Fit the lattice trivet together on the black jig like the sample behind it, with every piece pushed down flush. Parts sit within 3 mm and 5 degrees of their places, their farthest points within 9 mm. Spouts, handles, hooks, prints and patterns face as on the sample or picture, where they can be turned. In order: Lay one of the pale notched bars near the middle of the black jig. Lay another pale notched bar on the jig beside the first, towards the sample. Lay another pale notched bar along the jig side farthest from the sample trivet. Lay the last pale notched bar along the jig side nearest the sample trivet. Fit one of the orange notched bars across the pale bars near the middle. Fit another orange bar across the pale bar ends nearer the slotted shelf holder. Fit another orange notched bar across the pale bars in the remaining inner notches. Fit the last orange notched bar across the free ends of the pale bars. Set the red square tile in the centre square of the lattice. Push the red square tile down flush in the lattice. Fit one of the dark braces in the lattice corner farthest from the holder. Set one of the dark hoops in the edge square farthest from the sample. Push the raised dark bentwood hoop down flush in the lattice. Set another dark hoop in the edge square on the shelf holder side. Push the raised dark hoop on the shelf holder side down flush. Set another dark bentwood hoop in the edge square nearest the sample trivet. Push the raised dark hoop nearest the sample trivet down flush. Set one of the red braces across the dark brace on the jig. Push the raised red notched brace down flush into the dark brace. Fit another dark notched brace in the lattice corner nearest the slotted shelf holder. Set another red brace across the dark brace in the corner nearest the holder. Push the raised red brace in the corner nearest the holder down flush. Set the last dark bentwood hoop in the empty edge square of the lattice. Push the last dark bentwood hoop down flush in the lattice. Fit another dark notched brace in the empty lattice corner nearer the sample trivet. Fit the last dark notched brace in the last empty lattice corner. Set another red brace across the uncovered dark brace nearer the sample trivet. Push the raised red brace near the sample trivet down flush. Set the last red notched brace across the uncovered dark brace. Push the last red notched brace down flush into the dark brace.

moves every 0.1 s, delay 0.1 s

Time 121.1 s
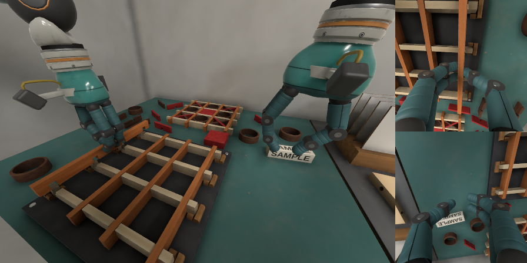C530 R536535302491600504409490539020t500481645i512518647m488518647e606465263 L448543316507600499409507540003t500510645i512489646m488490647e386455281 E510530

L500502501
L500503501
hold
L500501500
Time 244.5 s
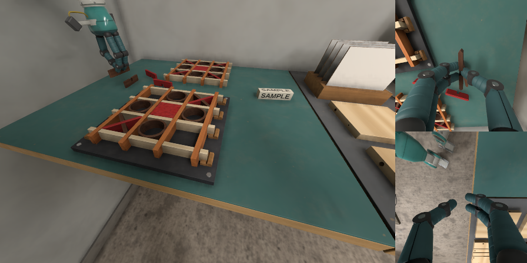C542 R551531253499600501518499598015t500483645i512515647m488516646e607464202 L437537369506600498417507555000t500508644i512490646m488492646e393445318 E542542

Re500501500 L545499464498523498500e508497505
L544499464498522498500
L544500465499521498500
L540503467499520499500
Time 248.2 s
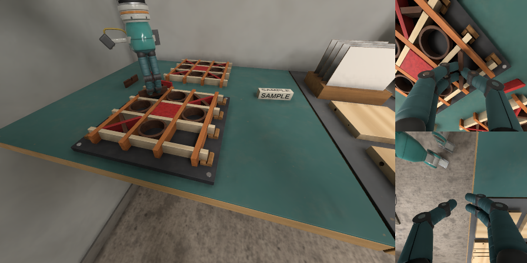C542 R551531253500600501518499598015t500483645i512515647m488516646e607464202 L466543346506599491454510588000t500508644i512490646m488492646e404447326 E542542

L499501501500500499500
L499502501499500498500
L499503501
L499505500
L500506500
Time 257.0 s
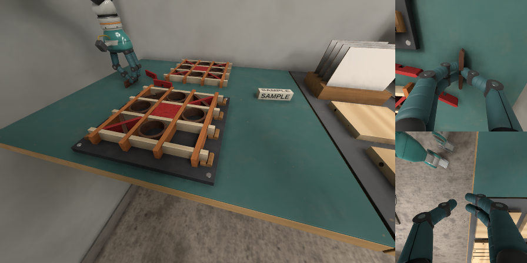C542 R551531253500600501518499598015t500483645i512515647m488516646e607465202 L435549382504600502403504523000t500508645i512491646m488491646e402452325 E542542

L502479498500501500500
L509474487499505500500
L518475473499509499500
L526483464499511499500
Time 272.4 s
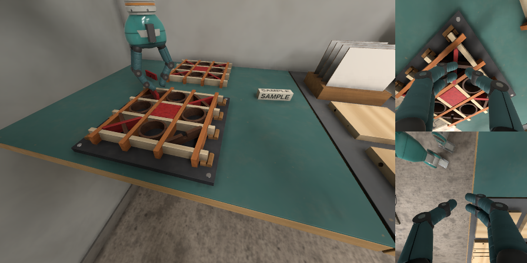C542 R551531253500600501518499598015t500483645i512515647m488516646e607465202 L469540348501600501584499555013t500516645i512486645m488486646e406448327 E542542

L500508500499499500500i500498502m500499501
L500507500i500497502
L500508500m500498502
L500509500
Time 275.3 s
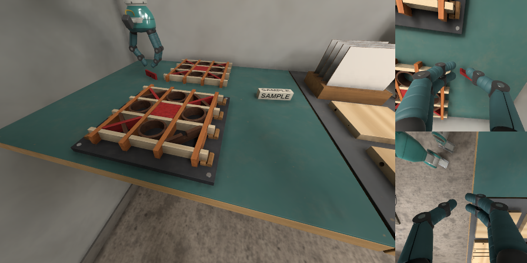C542 R551531253500600501518499598015t500483645i512515647m488516646e607465202 L454536387501600502400501502018t500518645i512482647m488483647e413451330 E542542

L492503520501462500500
L493503521501462500500
L493506519500464500500
L495507513500473500500
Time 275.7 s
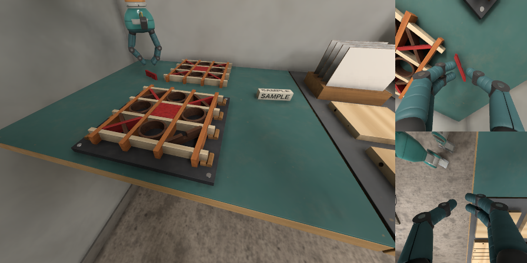C542 R551531253500600501518499598015t500483645i512515647m488516646e607465202 L450538396500600503416502446018t500518645i512482647m488483647e419454333 E542542

L497508507500482500500
L499505503501491500500
L500502501501497500500
L500500500
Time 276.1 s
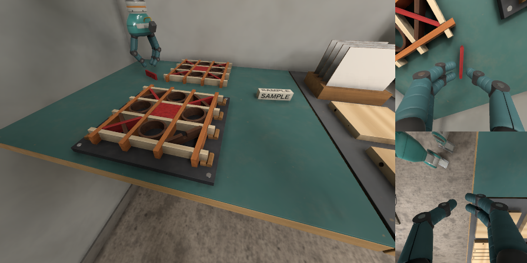C542 R551531253500600501518499598015t500483645i512515647m488516646e607465202 L449540399500600503431502428018t500518645i512482647m488483647e421456333 E542542

hold
hold
L500504500500500499500
L499509499501500498500
L499515499
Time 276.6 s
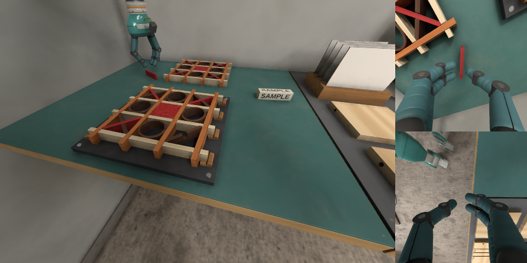C542 R551531253500600501518499598015t500483645i512515647m488516646e607465202 L449542399501600504431503428018t500518645i512482647m488483647e420457333 E542542

L500517500501500498500
L501515500e503505502
L500511500
L500505500
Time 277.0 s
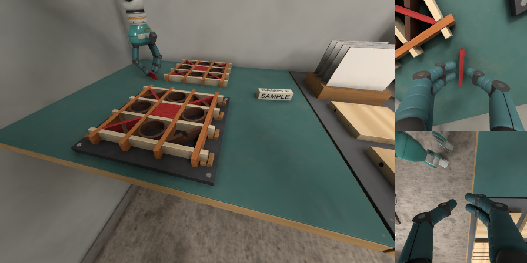C542 R551531253499600501518499598015t500483645i512515647m488516646e607465202 L449548399503600505431505428018t500518645i512482647m488483647e421459334 E542542

L500502500
hold
hold
Lt500496500i500504500m500505500
Li500505500m500506500
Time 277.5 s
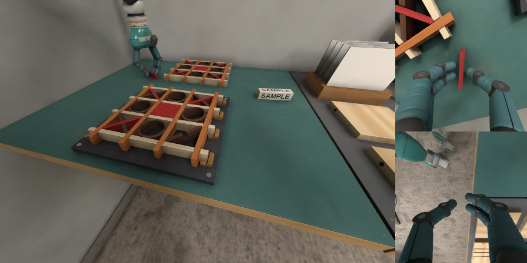C542 R551531253500600501518499598015t500483645i512515647m488516646e607464202 L449549399503600505431505428018t500518645i512482647m488483647e421460334 E542542

Lt500496500i500505500m500506500
Lt500496500i500505500m500506500
Lt500496500i500505500m500506500
Lt500496500i500505500m500506500
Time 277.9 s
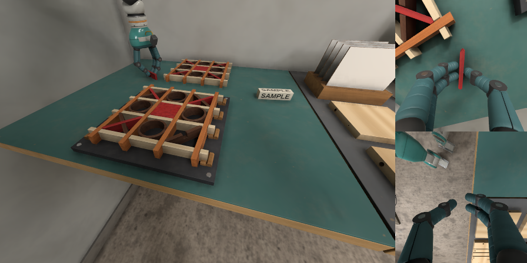C542 R551531253500600501518499598015t500483645i512515647m488516646e607465202 L449549399503600505431505428007t500513645i512488647m488489647e421460334 E542542

Lt500499500i500501500m500502499
Lt500488494i500510496m500510495
Lt500476486i500519490m500520489
Lt500468479i500526486m500526485
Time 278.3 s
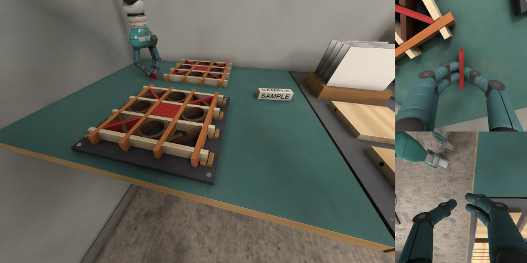C542 R551531253499600501518499598015t500483645i512515647m488516646e607465202 L449549399503600505431505428003t500511645i512490647m488492647e421460334 E542542

Li500525486
Lm500526485
Lt500471481
hold
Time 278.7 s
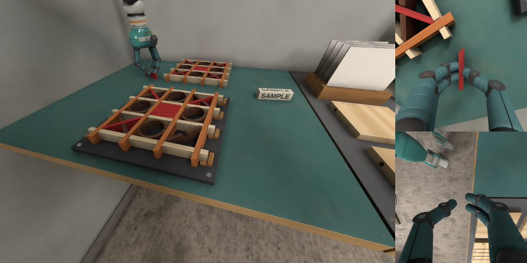C542 R551531253500600501518499598015t500483645i512515647m488516646e607465202 L449549399503600505431505428001t500510644i512491646m488492647e421460334 E542542

hold
L500489500
L502478498500501500500
L515473491500502500500
L530476483500502500500
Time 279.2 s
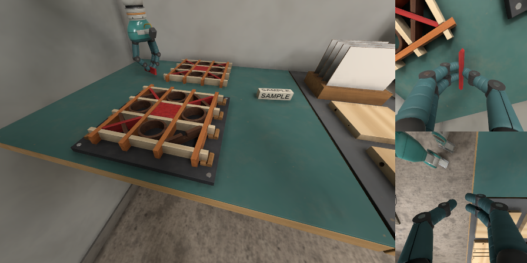C542 R551531253500600501518499598015t500483645i512515647m488516646e607464202 L452541397503600505430506429001t500510644i512491646m488492647e419455333 E542542

L542484477500503499500
L548492473500504499500e510488501
L549498472500504499500e516491503
L550499472500504499500
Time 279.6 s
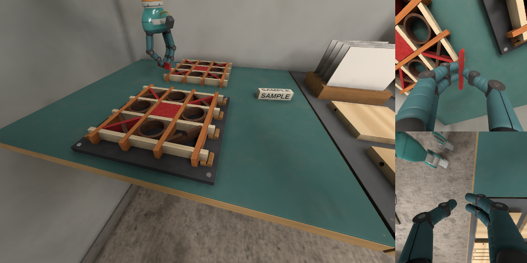C542 R551531253499600501518499598015t500483645i512515647m488516646e607465202 L472537386504600505426507433001t500510644i512491646m488492647e423450333 E542542

L549500472500504499500
L549500470500504499500
L545500466501504499500e520495502
L539499461501504498500e517493501
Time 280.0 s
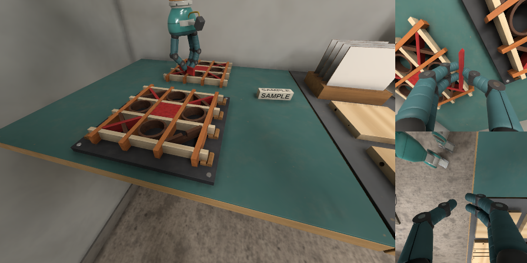C542 R551531253500600501518499598015t500483645i512515647m488516646e607464202 L493537373506600506422508438001t500510644i512491646m488492647e432448335 E542542

L529499454500504498500e509492499
L518500448500504499500
L505500446500503499500
L495500444500504499500
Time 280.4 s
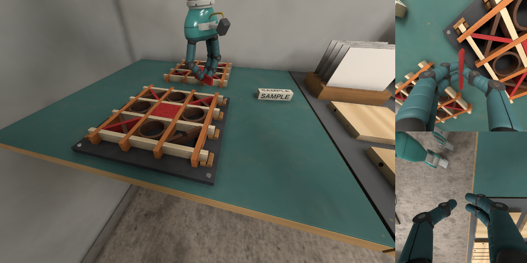C542 R551531253499600501518499598015t500483645i512515647m488516646e607465202 L502537351508599506419510442001t500510644i512491646m488492647e433445334 E542542

L489499444500504499500
L486499445500504499500e488492496
L485500445500504499500e491493497
L486500444500504499500t500472482i500526485e494496499
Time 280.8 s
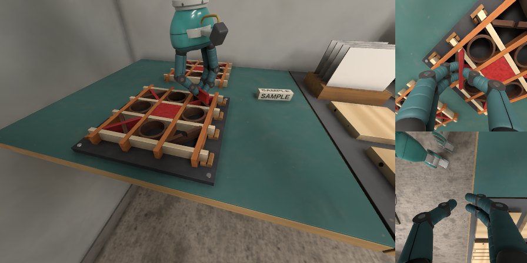C542 R551531253499600501518499598015t500483645i512515647m488516646e607465202 L497537327511599507416513448001t500510644i512491646m488492647e428442332 E542542

L486501446500504499500
L487501451500503499500
L490505463500502499500
L495509477499502500500
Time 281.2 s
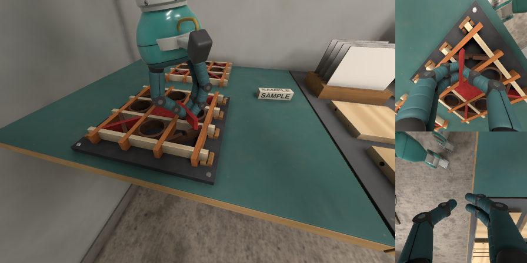C542 R551531253500600501518499598015t500483645i512515647m488516646e607464202 L492537306513599508414515452001t500510644i512491646m488492647e429443333 E542542

L498507489
hold
hold
hold
L500501501501499500500
